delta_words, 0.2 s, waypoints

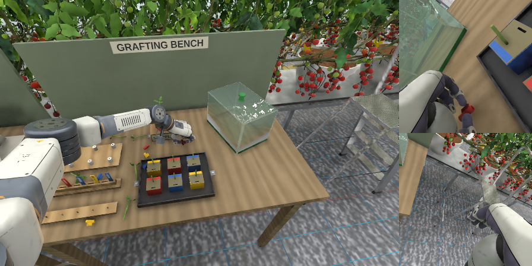R 588 254 118, 0 100 0, 26 0 97, 96, tips 15 -12 123, 21 106 124, 4 106 125, -13 107 122, -28 104 102. L -73 636 574, -3 98 17, -99 -1 -15, 6, tips 18 -32 106, 18 -61 108, 6 -44 67, -10 -42 59, -21 -40 54. Base. Head 15 45. Camera 665, 0 71 71, 100 0 0

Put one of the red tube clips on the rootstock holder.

L up 1 tipaway 0 close 3t500499499i501503498m500500500r500500500l500501500 B500500500
